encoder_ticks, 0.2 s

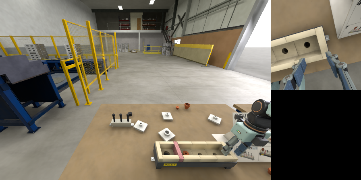R joints -74 -32 -115 106 -32 64 -28, 282 -373 147, 0 2 -100, -1 -100 -2, 58. Torso joints 336. Base. Camera 11 135 651, 89 0 -46, 0 -100 0
1202,1679,740,3251,1684,2777,1727,58,336,0,0,2048

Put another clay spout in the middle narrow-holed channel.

1178,1623,694,3156,1650,2811,1681,58,337,0,0,2048
